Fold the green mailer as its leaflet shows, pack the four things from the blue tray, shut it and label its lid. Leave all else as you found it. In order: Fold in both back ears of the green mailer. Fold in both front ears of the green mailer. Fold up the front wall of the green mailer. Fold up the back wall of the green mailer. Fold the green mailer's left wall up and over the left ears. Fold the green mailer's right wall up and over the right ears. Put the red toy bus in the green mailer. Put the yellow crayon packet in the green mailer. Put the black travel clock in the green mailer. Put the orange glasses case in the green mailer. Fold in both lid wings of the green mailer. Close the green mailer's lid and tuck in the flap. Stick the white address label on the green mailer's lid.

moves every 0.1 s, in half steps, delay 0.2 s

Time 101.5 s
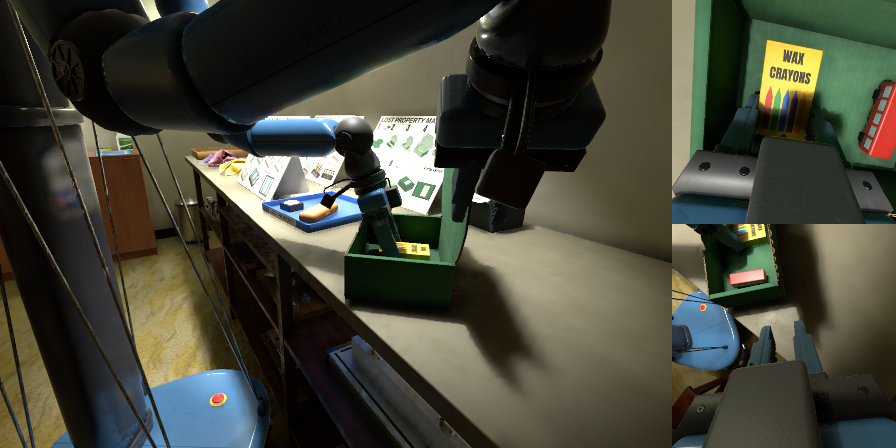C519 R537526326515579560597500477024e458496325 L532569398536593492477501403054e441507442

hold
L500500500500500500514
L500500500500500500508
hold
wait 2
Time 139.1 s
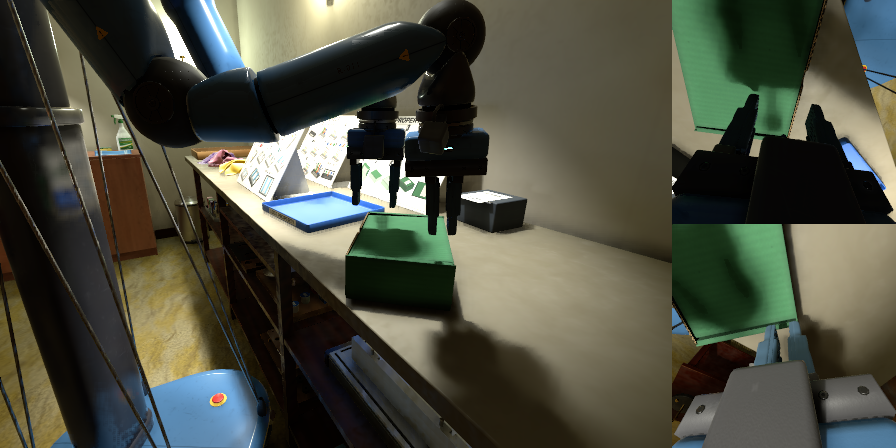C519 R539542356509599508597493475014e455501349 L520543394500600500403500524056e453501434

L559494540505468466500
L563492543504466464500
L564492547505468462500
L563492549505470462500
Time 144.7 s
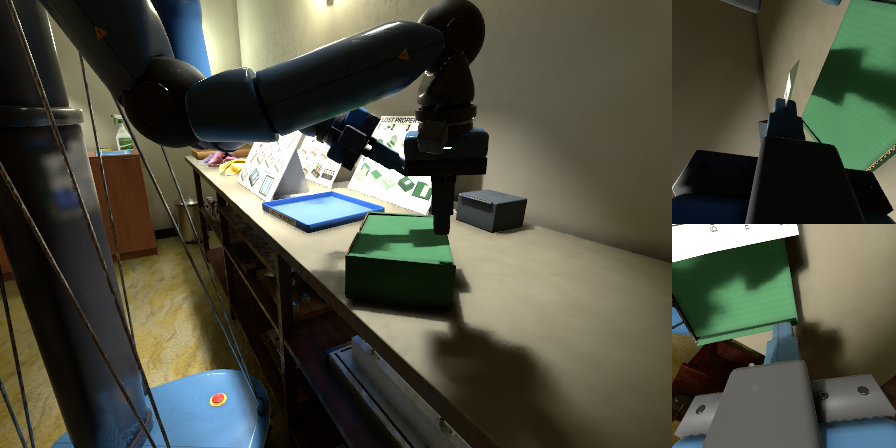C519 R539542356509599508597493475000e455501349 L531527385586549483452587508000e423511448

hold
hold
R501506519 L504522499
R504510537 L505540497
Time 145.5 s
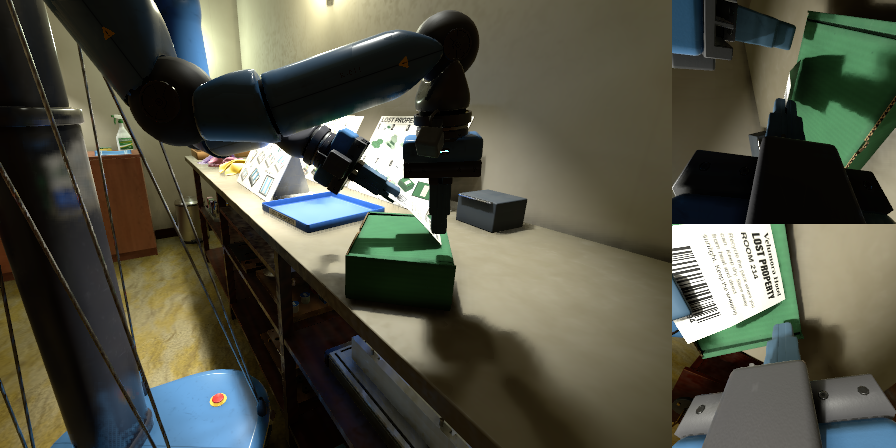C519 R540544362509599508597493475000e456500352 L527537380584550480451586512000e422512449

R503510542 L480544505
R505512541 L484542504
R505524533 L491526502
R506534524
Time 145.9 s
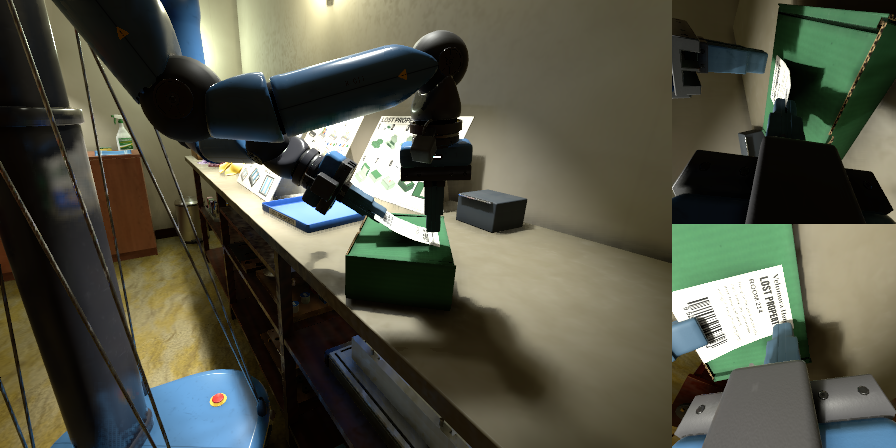C519 R541547371509599508597493475000e457499355 L522546382584550480451587512000e419512452

R503530513
R501520504
R500512500
hold
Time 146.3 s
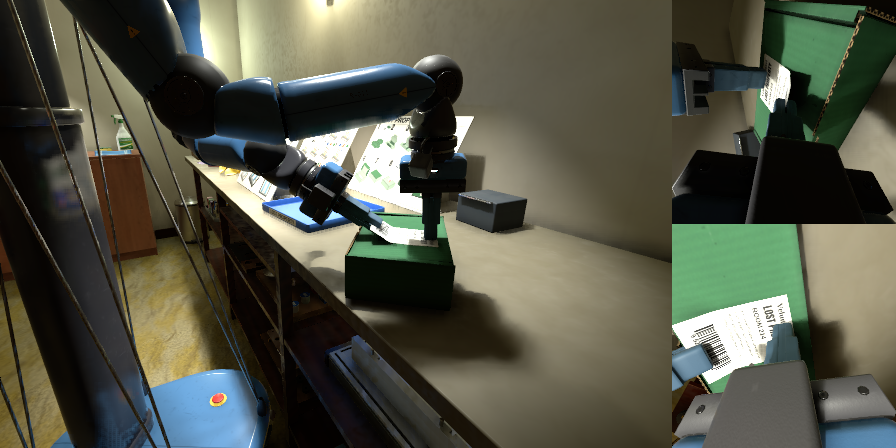C519 R542553377509599508597493475000e458499357 L521549382584550479451587512000e418512453

hold
L502500501
hold
hold
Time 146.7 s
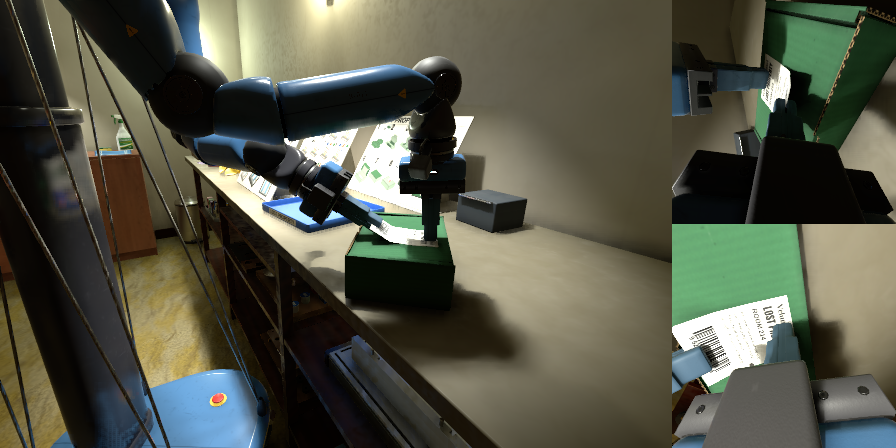C519 R542553377509599508597493475000e458498357 L521549382584550480452587512000e418512453

hold
L502502501500500500514
L502502501500500500508
hold
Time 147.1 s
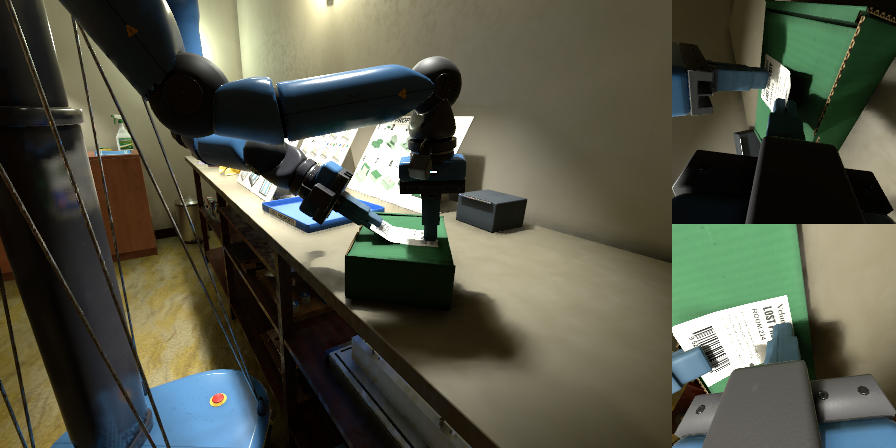C519 R542553377509599508597493475000e458498357 L521549382584550479452587512000e418512453

hold
hold
L491496502
L476488506
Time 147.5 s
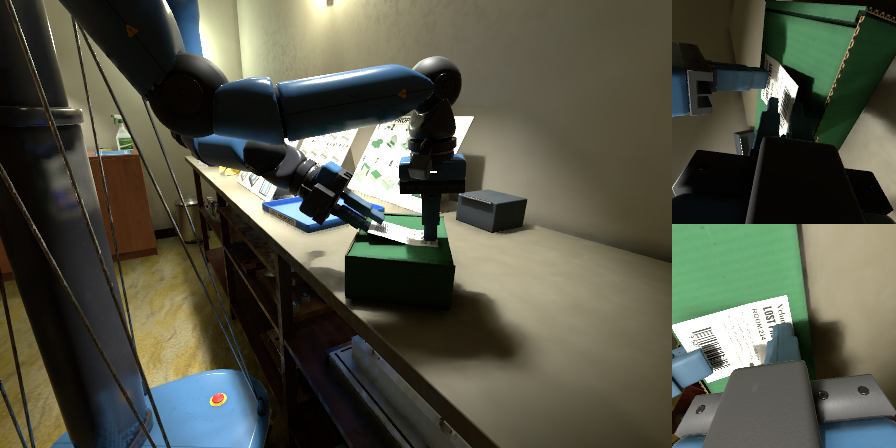C519 R542553377509599508597493475000e458498357 L521549382584550479452587512011e418512453

L461488512
L456494517
L462508518
L470526517
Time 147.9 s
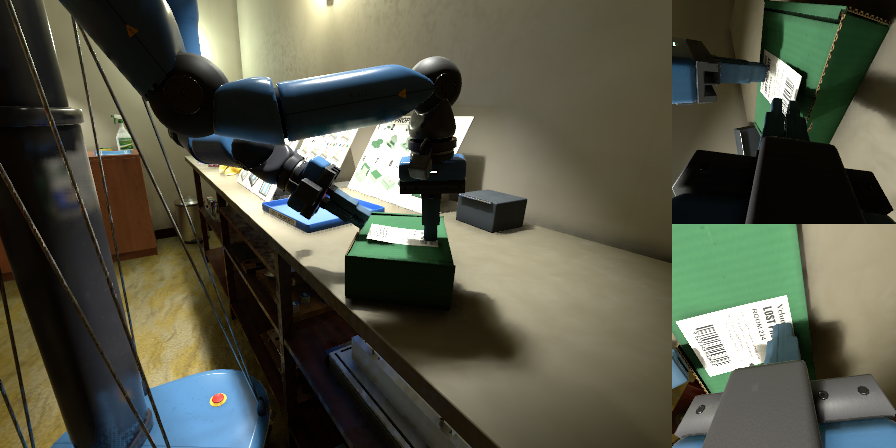C519 R542553377510599508597493475000e458498357 L515547384584550479451587512006e415512456

L483544516
L494552513
L506542508
L514526502
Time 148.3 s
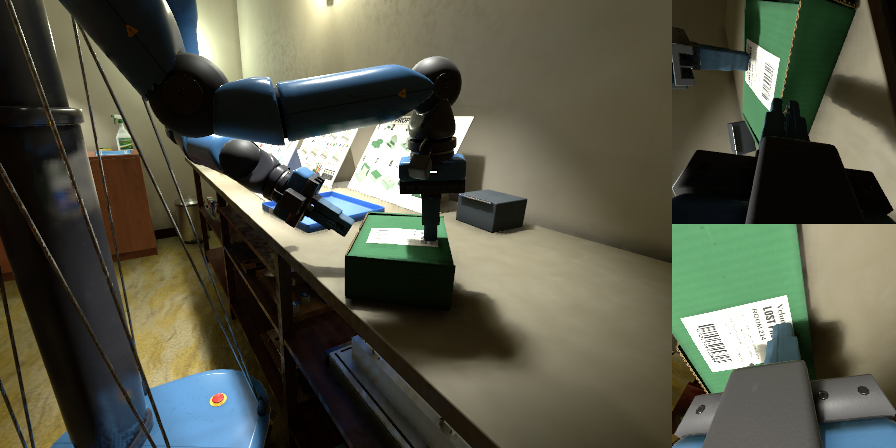C519 R542553377510599508597493475000e458498357 L509554388584550480452587512006e411512462

R491512504 L513512499
R477512506 L508504500
R467514507
R460516509
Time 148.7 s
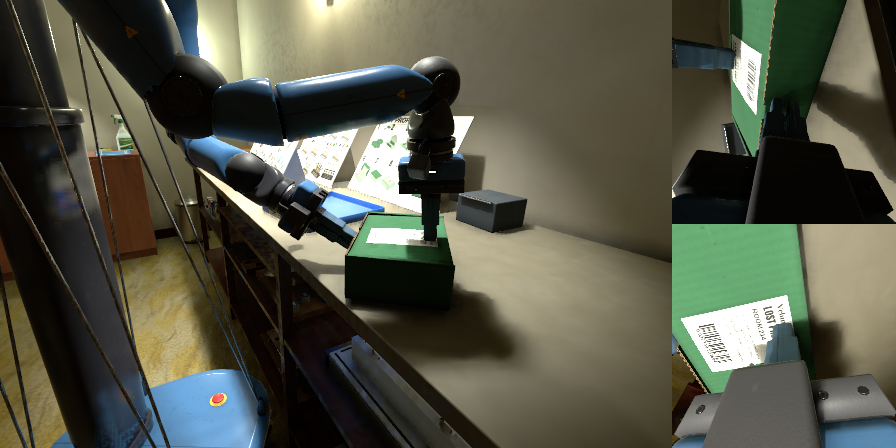C519 R541553377510599508597492475000e458499357 L511559388584550479452587512006e411512461

R458514509
R458516509
R460514508 L505500497
R458516509
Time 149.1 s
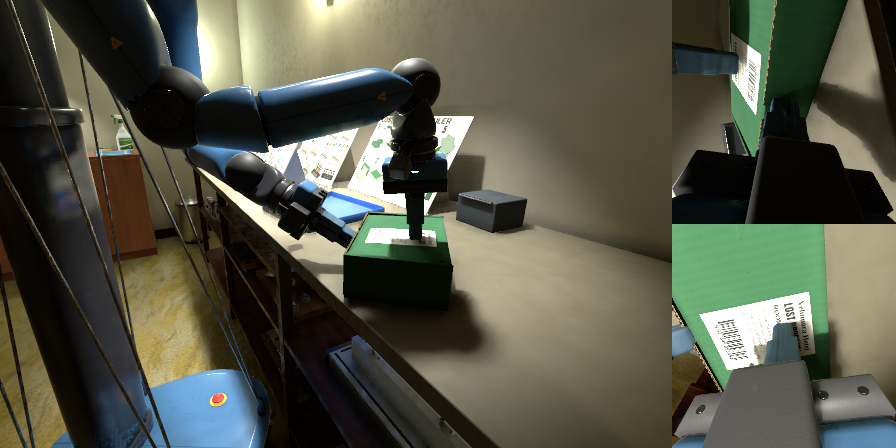C519 R535553379511599508596491475000e452502357 L510559389584550479452587512006e411512461

R460514508
R459516507
R459516507
R459516507
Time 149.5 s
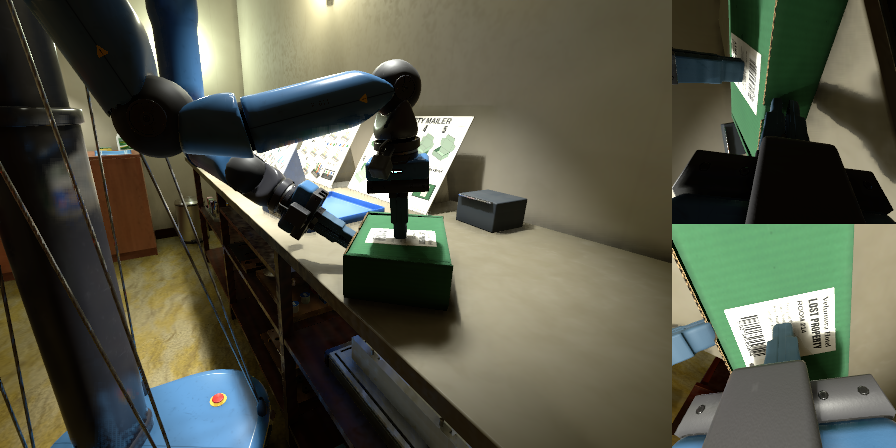C519 R529553380511599508596491475000e446505357 L510559389584550480452587512006e411512461

R456516508
R457516506
R467516505
hold
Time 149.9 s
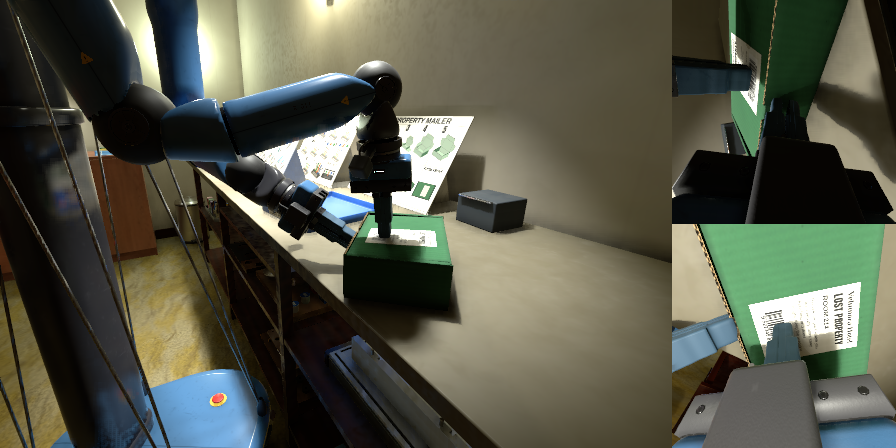C519 R522553382512599508596490475000e439507356 L510559389584550480451587512006e411512461

R485514500
hold
R488514499501500504540 L503500497500502500540
R488496497501500504540 L492492506500502500540
R488472490501500502540 L478482519499500502540
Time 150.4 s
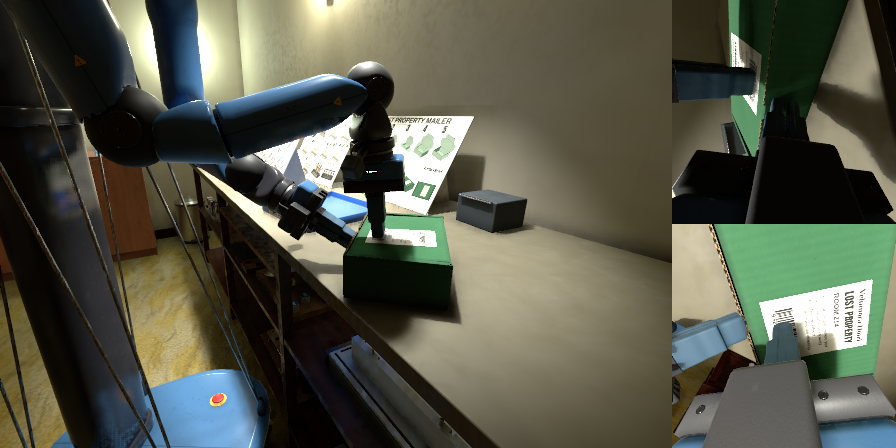C519 R521553383511599508596491475000e438508356 L510559389584550480452587512006e411512461

R495456465503502497540 L481470545502500507540
R493460436504502493535 L497458570504500514500
R490468418503502488500 L508452583505498520500
R492470412501502488500 L515450585506498523500
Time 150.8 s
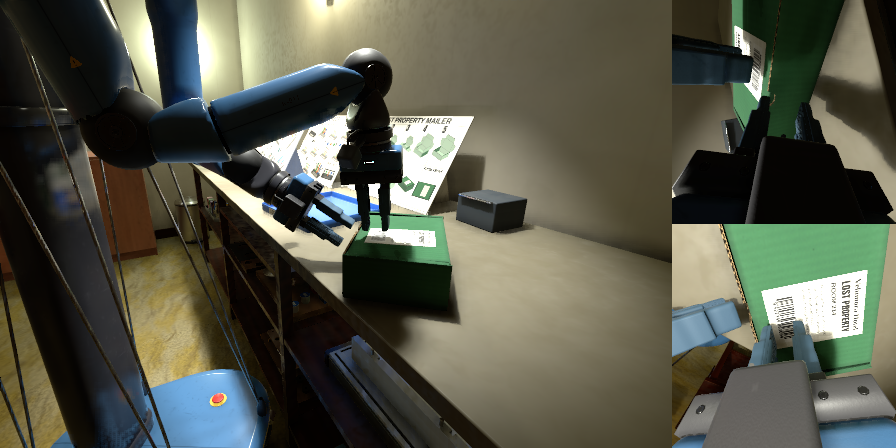C519 R519548379512599509596491475029e437508355 L508555394583552479449585513039e407511465

R494472411501502488500 L519450586506500523500
R493472413503502488500 L520450585506500523500
R494480440502500492500 L512466560504500516500
L506486524
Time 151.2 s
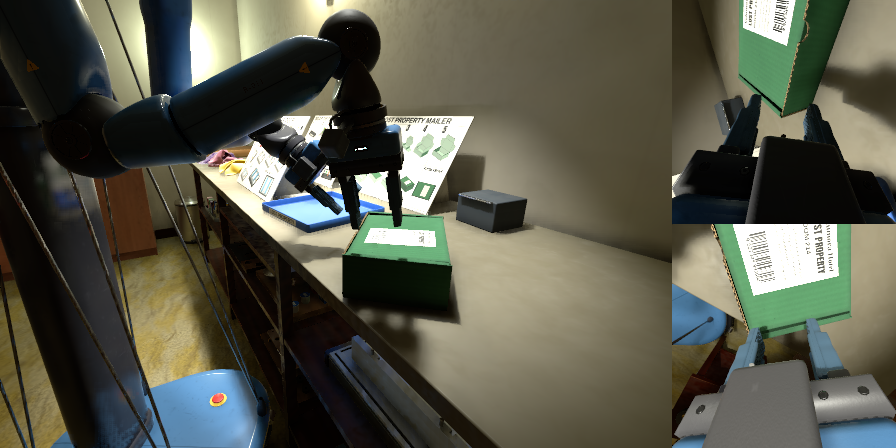C519 R517541358522597511595482473050e428510348 L511543415572567482435574516050e400510464

R501500498498500499500
hold
hold
hold
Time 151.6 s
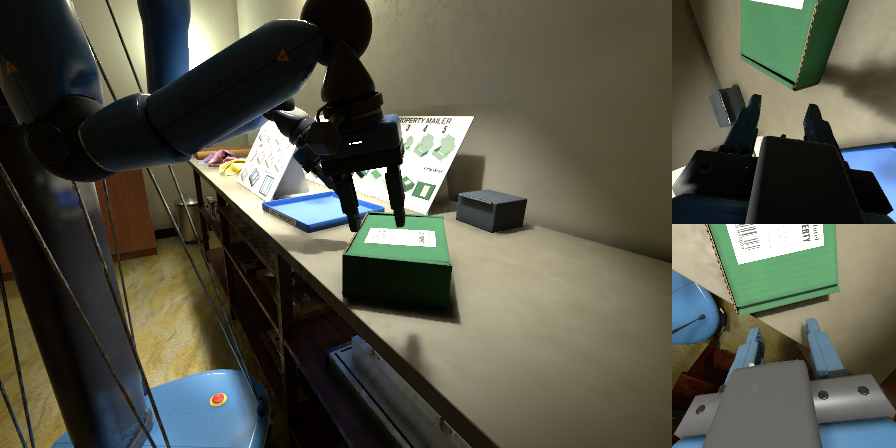C519 R517539353524596512594480473050e428511348 L512540420569571483431571517050e400511463

hold
hold
hold
hold
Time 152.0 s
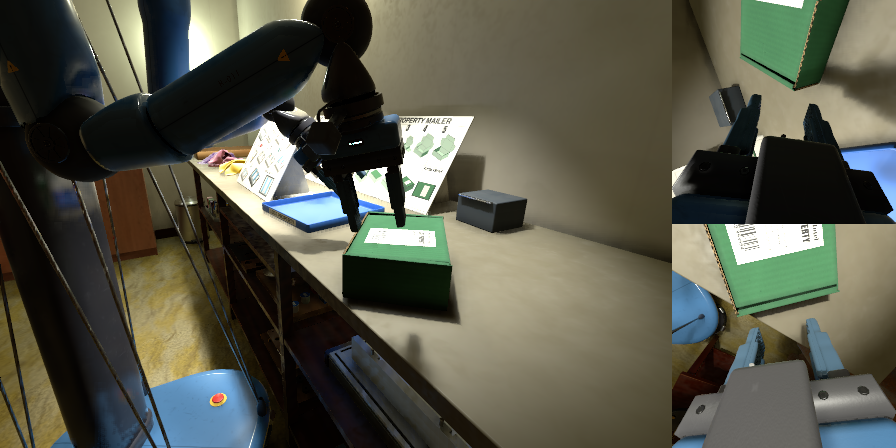C519 R517539353524596511594480473050e428511348 L512540420569571483431571517050e400511463

hold
hold
hold
hold
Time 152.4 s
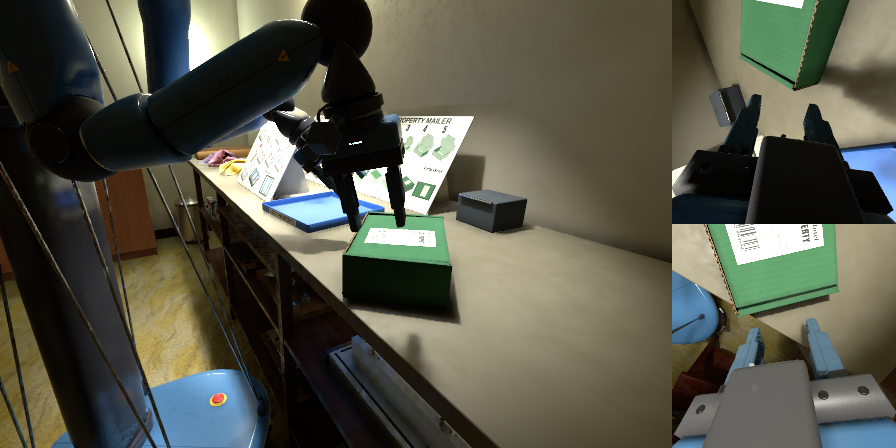C519 R517539353524596511594480473050e428511348 L512540420569571483431571517050e400511463

done
